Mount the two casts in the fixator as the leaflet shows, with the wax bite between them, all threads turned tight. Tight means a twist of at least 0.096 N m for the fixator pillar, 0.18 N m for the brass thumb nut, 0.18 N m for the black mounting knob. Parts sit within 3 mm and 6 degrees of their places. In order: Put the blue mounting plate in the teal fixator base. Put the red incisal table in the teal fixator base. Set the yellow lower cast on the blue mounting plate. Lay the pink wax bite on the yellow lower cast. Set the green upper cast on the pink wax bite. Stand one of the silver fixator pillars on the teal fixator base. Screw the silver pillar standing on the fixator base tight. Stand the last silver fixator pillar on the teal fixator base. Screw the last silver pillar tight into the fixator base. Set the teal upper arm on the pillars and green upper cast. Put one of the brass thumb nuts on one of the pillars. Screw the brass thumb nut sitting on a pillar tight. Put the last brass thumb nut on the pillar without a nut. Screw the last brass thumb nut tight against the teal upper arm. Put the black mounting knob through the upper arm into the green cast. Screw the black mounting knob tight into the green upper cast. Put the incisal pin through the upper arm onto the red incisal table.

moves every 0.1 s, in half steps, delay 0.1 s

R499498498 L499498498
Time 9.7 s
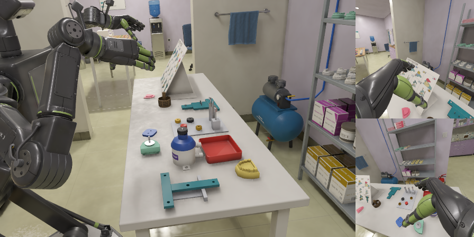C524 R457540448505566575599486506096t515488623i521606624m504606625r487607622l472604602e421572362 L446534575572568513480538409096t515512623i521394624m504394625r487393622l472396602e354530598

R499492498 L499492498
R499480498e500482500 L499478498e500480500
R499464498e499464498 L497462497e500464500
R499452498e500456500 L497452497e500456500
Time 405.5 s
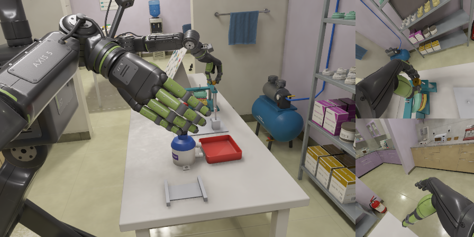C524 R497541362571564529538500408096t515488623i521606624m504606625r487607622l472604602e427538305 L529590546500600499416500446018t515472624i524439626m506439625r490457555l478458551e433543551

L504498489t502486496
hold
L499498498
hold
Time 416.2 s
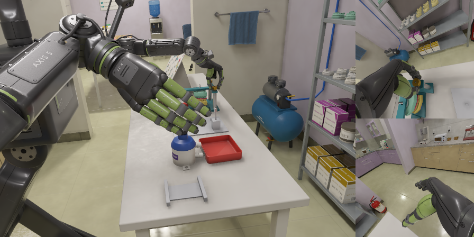C524 R497541361571564529538500408096t515488623i521606624m504606625r487607622l472604602e427538305 L530596544502600500416501446018t509473624i529444626m512436626r490458561l479459556e434546550

Lt503503500i500495500m496498500
Lt509502500i495493500m492502500
Lt513500500i490492500m489505500
Lt512499500i491494500m491506500
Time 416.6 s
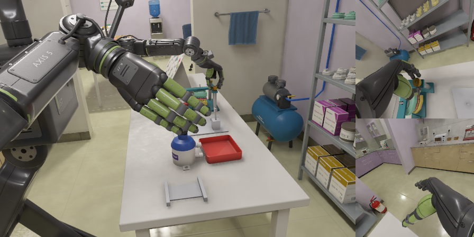C524 R497541362571564529538500408096t515488623i521606624m504606625r487607622l472604602e427538305 L530596545502600500416501446026t514476624i528437625m506434625r490458561l479459556e433546550

Lt506495500i494500500m496506500
Lt500488498i497508499m502508499
Lt496483496i498512498m504510497
Lt493486497i499511498m504507498
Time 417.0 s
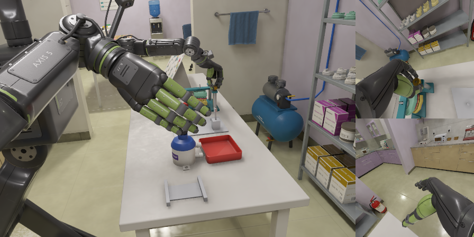C524 R497541362571564529538500408096t515488623i521606624m504606625r487607622l472604602e427538305 L530596544502600500416501446017t522471624i520437625m501442625r490458561l479459556e433546550

Lm503505498
Lt493487496i501510497
Lt494485496i502511497m502505497
Lt494484495i503511497m503505497
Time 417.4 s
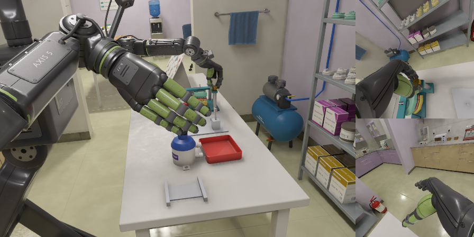C524 R497541361571564529538500408096t515488623i521606624m504606625r487607622l472604602e427538305 L530596544502600500416501446017t518472625i520439626m504441626r490458561l479459556e433546550

Li502511497m504505497
Lt496483495i501512497m504506497
Lt497482495i500512497m502506497
hold
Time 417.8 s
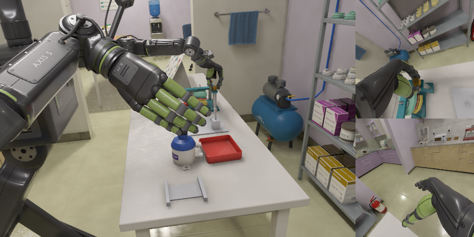C524 R497541361571564529538500408096t515488623i521606624m504606625r487607622l472604602e427538305 L530596544502600500416501446017t512472624i526442626m510438626r490458561l479459556e434546550

Lt498499500i503501500m501499499
Lt499502500i504499500m502497499
Lt499504500i505497500m501496499
Lt501503500i502496500m498497500
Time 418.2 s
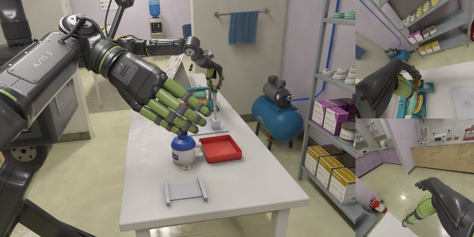C524 R497541361571564529538500408096t515488623i521606624m504606625r487607622l472604602e427538305 L530596544502600500416501446020t509474624i530443626m512435625r490458561l479459556e433546550

Lt506503500i497494500m493500500
Lt512501500i492493500m490504500
Lt513499500i490493500m490506500
Lt508496500i492497500m494506500
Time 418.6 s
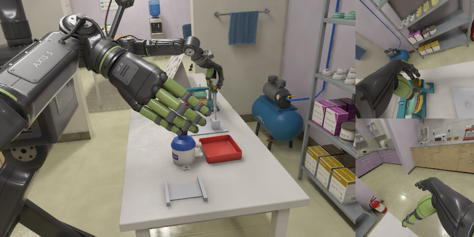C524 R497541362571564529538500408096t515488623i521606624m504606625r487607622l472604602e427538305 L530596545502600500416501446026t517476624i526436626m503435625r490458561l479459556e433546550

Lt502490499i495504499m500507499
Lt497485497i498511498m503509498
Lt496483496i499512498m504509497
Lt493487496i500511497m503506498
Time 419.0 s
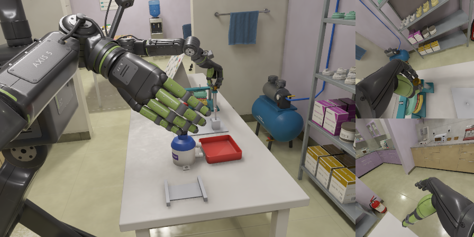C524 R497541362571564529538500408096t515488623i521606624m504606625r487607622l472604602e427538305 L530596544502600500416501446017t521471624i519437625m501442625r490458561l479459556e433546550

hold
Lt493486496i502511497m503505498
Lt494485496i502511497m503504497
Lt494483495i502511497m504504497
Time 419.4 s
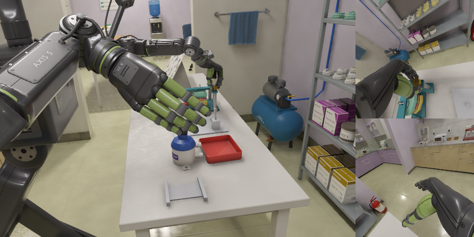C524 R497541362571564529538500408096t515488623i521606624m504606625r487607622l472604602e427538305 L530596544502600500416501446018t518473625i521439626m504441626r490458561l479459556e433546550

Li502512497m504505497
Lt496482495m503506497
Li500511497
Li498510497
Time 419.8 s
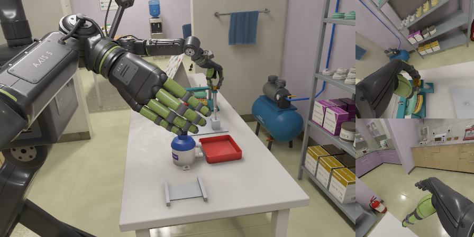C524 R497541361571564529538500408096t515488623i521606624m504606625r487607622l472604602e427538305 L530596544502600500416501446017t511472624i527443625m511437626r490458561l479459556e434546550

Lt498501500i503500500m501498499
L497498503t498504500i504497500m501496499
Lt499504500i504496500m500496499
Lt504503500i499494500m496499500
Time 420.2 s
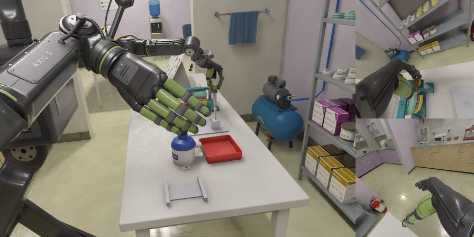C524 R497541361571564529538500408096t515488623i521606624m504606625r487607622l472604602e427538305 L530596544502600500416501446021t509474624i531443625m512434625r490458561l479459556e433546550

Lt510502500i494493500m491502500
Lt513500500i490493500m489506500
Lt510498500i491496500m492506500
Lt504493499i494502499m497507499
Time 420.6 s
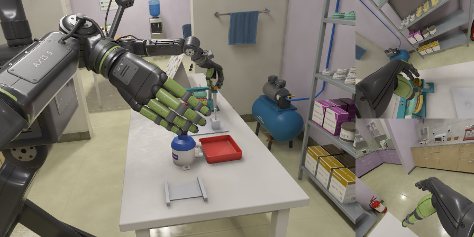C524 R497541362571564529538500408096t515488623i521606624m504606625r487607622l472604602e427538305 L530596545502600500416501446026t520477624i523434625m501437625r490458561l479459556e433546550

Lt499486498i497508499m502508499
Lt497483496i499512498m504510497
Lt493487497i500511498m504506498
Lm503505498
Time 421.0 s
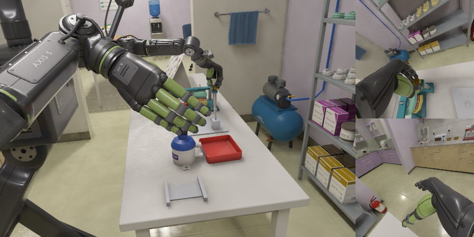C524 R497541362571564529538500408096t515488623i521606624m504606625r487607622l472604602e427538305 L530596544502600500416501446016t522471624i519437626m502443625r490458561l479459556e433546550

Lt493486496i501511497m503504498
Li502511497
Lt495484495i502511497m503505497
Lt495483495i502511497m504505497
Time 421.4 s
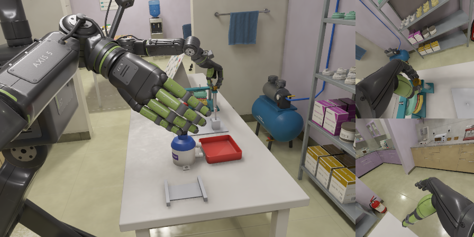C524 R497541361571564529538500408096t515488623i521606624m504606625r487607622l472604602e427538305 L530596544502600500416501446018t516472624i522439626m505440626r490458561l479459556e433546550

Li501512497
Lt497482495i500512497m502506497
Li499511497
Lt498500500i502501500m501499499
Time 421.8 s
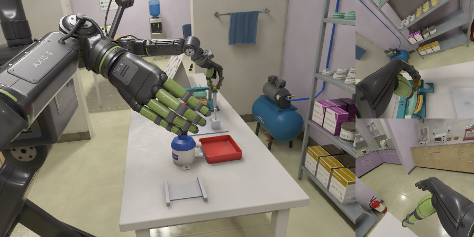C524 R497541361571564529538500408096t515488623i521606624m504606625r487607622l472604602e427538305 L530596544502600500416501446016t509472624i527444626m511437626r490458561l479459556e433546550

Lt499503500i504498500m501496499
Lt499504500i504497500m501495499
Lt503503500i501495500m497497500
Lt508503500i496493500m492501500
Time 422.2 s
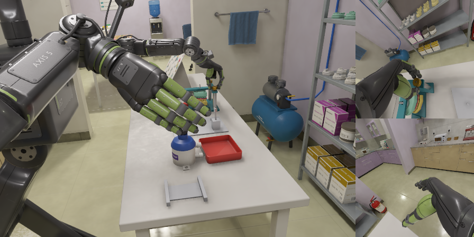C524 R497541362571564529538500408096t515488623i521606624m504606625r487607622l472604602e427538305 L530596545502600500416501446023t508475624i531442625m512433625r490458561l479459556e433546550

Lt512501500i491492500m489505500
Lt512499500i490494500m491506500
Lt507495500i493499500m496506500
Lt501489499i496506499m501508499
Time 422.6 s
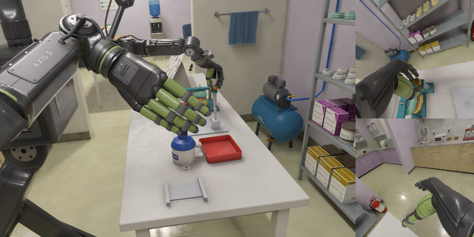C524 R497541362571564529538500408096t515488623i521606624m504606625r487607622l472604602e427538305 L530596545502600500416501446025t521476624i521433626m500438625r490458561l479459556e433546550

Lt497484497i498512498m504510498
Lt493486496i500512497
Lm503506498
Lt494486496m502505497
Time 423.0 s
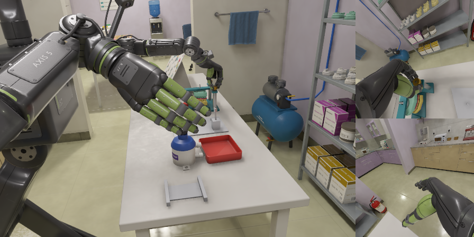C524 R497541361571564529538500408096t515488623i521606624m504606625r487607622l472604602e427538305 L530596544502600500416501446017t520472624i519438625m503442626r490458561l479459556e433546550

Lt494485496i501511497m503505497
Lt494484496i502511497m503504497
Lt494483495i503512497m504505497
Li502512497m503506497
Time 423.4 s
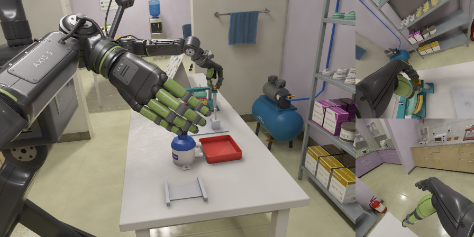C524 R497541361571564529538500408096t515488623i521606624m504606625r487607622l472604602e427538305 L530596544502600500416501446018t516473624i523440625m506439626r490458561l479459556e433546550

Lt497482495i500512497m502506497
Li499511497
Lt498499500i502502500m501500499
Lt499502500i503499500m501498499
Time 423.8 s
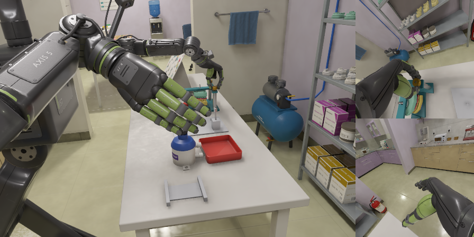C524 R497541361571564529538500408096t515488623i521606624m504606625r487607622l472604602e427538305 L530596544502600500416501446016t509472624i528444625m511437626r490458561l479459556e433546550

Lt499504500i504497500m501496499
Lt500503500i502497500m499497500
Lt505503500i498494500m495499500
Lt511501500i493493500m490503500
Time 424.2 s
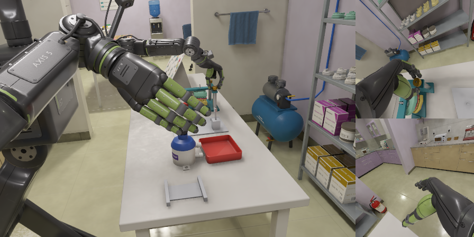C524 R497541362571564529538500408096t515488623i521606624m504606625r487607622l472604602e427538305 L530596545502600500416501446024t509476624i531441626m511433625r490458561l479459556e433546550

Lt513500500i490493500m489506500
Lt509497500i492497500m493506500
Lt503492499i495503499m499507499
Lt498485497i498510498m503509498
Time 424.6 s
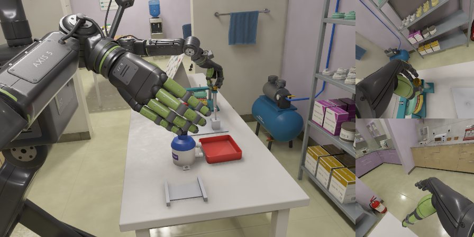C524 R497541362571564529538500408096t515488623i521606624m504606625r487607622l472604602e427538305 L530596545502600500416501446023t522475624i521434625m499439625r490458561l479459556e433546550

Lt497483496i499512498m504510497
Lt494487497i500511498m503506498
Lt493487497m503505498
Lt493486496i501510497m503504498
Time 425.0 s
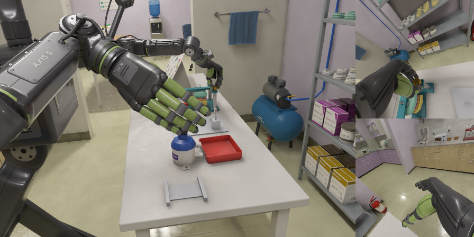C524 R497541362571564529538500408096t515488623i521606624m504606625r487607622l472604602e427538305 L530596545502600500416501446016t520472624i520438626m503442625r490458561l479459556e433546550

Lt494485496i502510497
Lt495484495i502511497m503505497
Lt495483495i502512497m504505497
Li501512497
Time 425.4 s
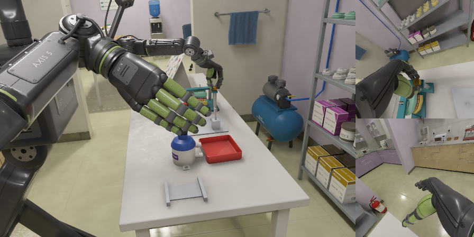C524 R497541361571564529538500408096t515488623i521606624m504606625r487607622l472604602e427538305 L530596544502600500416501446018t515472624i524440626m507439626r490458561l479459556e433546550

Lt498482495m502506497
Li498511497
Lt499500500i502500500m501498499
Lt499503500i504498500m501496499
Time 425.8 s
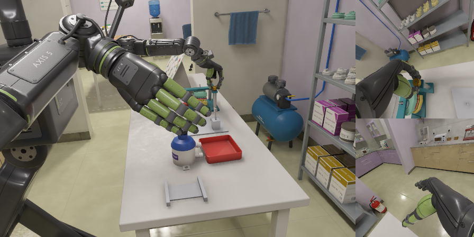C524 R497541361571564529538500408096t515488623i521606624m504606625r487607622l472604602e427538305 L530596544502600500416501446016t509472624i528444626m512437626r490458561l479459556e433546550

Lt499504500i504497500m500496500
Lt503503500i500495500m496498500
Lt509502500i495493500m492501500
Lt513500500i490492500m489505500
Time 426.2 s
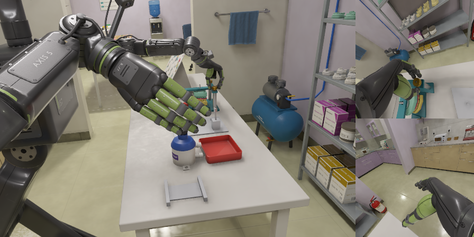C524 R497541362571564529538500408096t515488623i521606624m504606625r487607622l472604602e427538305 L530596545502600500416501446024t510476624i531440625m509433625r490458561l479459556e433546550

Lt512499500i491494500m491506500
Lt505495500i494500500m496507500
Lt500488498i497508499m502508498
Lt497483497i498512498m504510497
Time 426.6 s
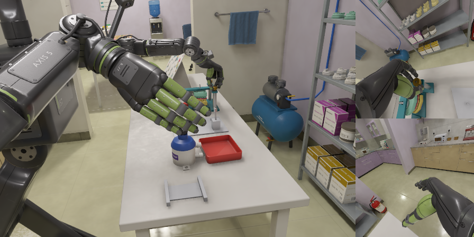C524 R497541362571564529538500408096t515488623i521606624m504606625r487607622l472604602e427538305 L530596545502600500416501446021t522473624i520435626m500440625r490458561l479459556e433546550

Lt493486497i499512497m504506498
Li500511497
Lt493486496i501510497m503505498
Lt493485495i502511497m503505497
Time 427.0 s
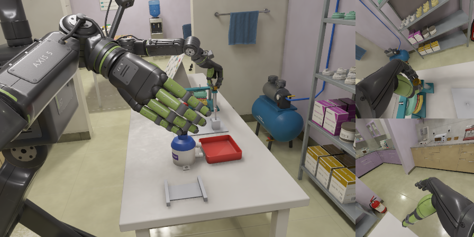C524 R497541361571564529538500408096t515488623i521606624m504606625r487607622l472604602e427538305 L530596544502600500416501446017t520472625i519438626m503441626r490458561l479459556e433546550

Li502511497m503505497
Lt494483495i502512497m503506497
Li502512497m503506497
Lt497482495i501512497
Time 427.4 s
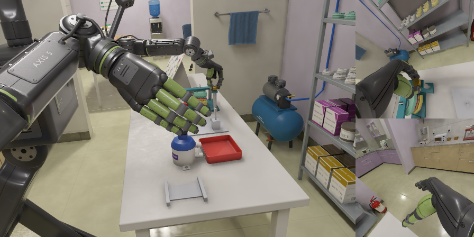C524 R497541361571564529538500408096t515488623i521606624m504606625r487607622l472604602e427538305 L530596544502600500416501446018t513472624i524441626m508438626r490458561l479459556e434546550

Li499511497m501507497
Lt499499500i502501500m501499499
Lt499503500i504498500m501497499
Lt499504500i504497500m501496499
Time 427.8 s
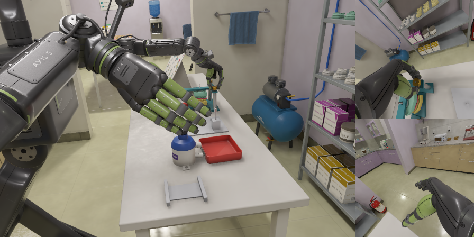C524 R497541361571564529538500408096t515488623i521606624m504606625r487607622l472604602e427538305 L530596544502600500416501446018t509473624i529444626m512436626r490458561l479459556e433546550

Lt501503500i502496500m498497500
Lt506503500i497494500m493500500
Lt512501500i492493500m489504500
Lt513499500i490493500m490506500
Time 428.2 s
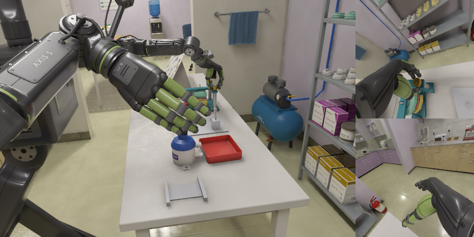C524 R497541362571564529538500408096t515488623i521606624m504606625r487607622l472604602e427538305 L530596545502600500416501446026t512476624i529438626m507433625r490458561l479459556e433546550

Lt508496500i492498500m494506500
Lt502490499i495504499m500507499
Lt498485497i498511498m504510497
Lt497483496i499512498m504510497
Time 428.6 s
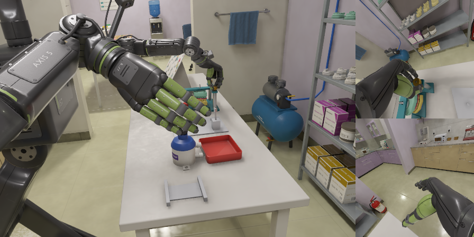C524 R497541362571564529538500408096t515488623i521606624m504606625r487607622l472604602e427538305 L530596544502600500416501446018t522472624i520436625m500442625r490458561l479459556e433546550

Lt493487497m503505499
Li501510497m502505498
Lt493486496i502511497m503504498
Lt494485495i502511497m503504497
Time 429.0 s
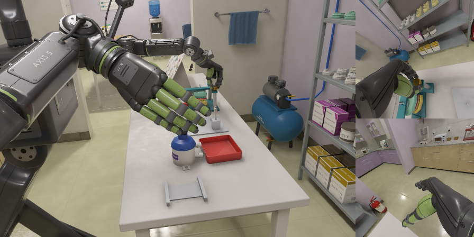C524 R497541361571564529538500408096t515488623i521606624m504606625r487607622l472604602e427538305 L530596544502600500416501446017t519472625i520439626m503442626r490458561l479459556e433546550

Lt495484495i502511497m504505497
Lt495483495i501511497m504505497
Lt496482495i501512497
Lm501506497
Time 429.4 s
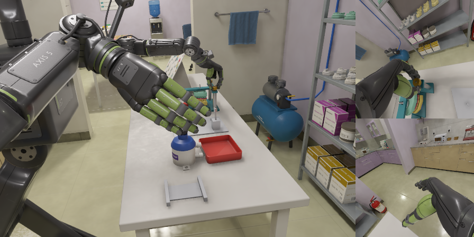C524 R497541362571564529538500408096t515488623i521606624m504606625r487607622l472604602e427538305 L530596544502600500416501446018t512472624i525441626m510438626r490458561l479459556e433546550

Li498511497
Lt499501500i503500500m501498499
Lt499504500i505497500m501495499
Lt500504500i504496500m500496499
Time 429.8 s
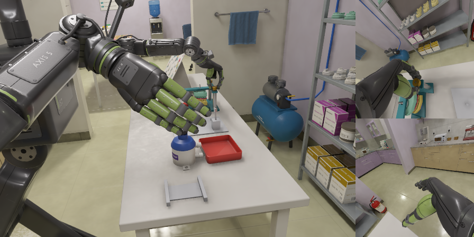C524 R497541361571564529538500408096t515488623i521606624m504606625r487607622l472604602e427538305 L530596544502600500416501446018t509473624i529444626m512436625r490458561l479459556e434546550

Lt504503500i499494500m495499500
Lt510502500i493493500m491503500
Lt513500500i490493500m489506500
Lt510498500i491496500m492506500
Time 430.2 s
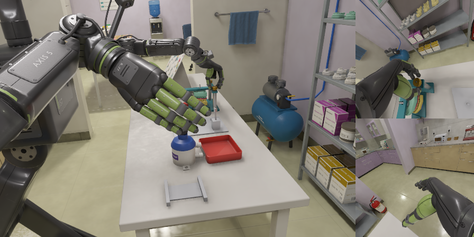C524 R497541362571564529538500408096t515488623i521606624m504606625r487607622l472604602e427538305 L530596545502600500416501446026t515477624i527437626m505435625r490458561l479459556e433546550

Lt504493499i495501499m497506499
Lt499486498i497508499m502508499
Lt497483497i499512498m504510498
Lt493487497i500511498m504506498
